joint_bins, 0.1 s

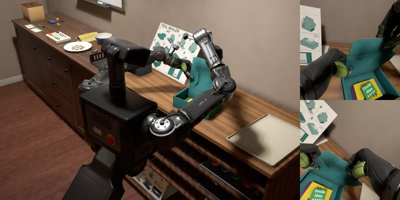R joints 104 13 -70 69 59 -89 49, 621 -35 237, 14 0 -99, 99 4 14, 5, tips 15 37 124, 21 58 125, 4 56 125, -12 55 122, -28 56 110. L joints 81 37 -63 90 72 -56 69, 609 55 138, 3 -71 -71, -100 -5 0, 0, tips 15 -42 123, 21 -58 125, 4 -58 124, -12 -58 121, -27 -56 109. Torso joints 312. Base. Camera -675 -811 878, 64 59 -50, 67 -74 -1

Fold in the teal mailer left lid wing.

128 128 128 128 128 128 128 0 128 129 128 128 127 128 128 127 128 128 129 127 128 128 128 128 128 128 128 128 128 128 0 128 128 128 128 128 128 128 128 128 128 128 128 128 128 128 128 128 128 128
